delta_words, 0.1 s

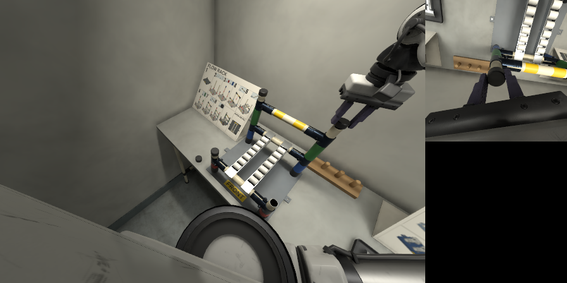R 383 281 310, 0 100 0, -91 0 42, 33. Base. Camera 620, 0 77 64, 100 0 0

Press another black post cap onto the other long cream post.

R down 4 close 11 B500500500
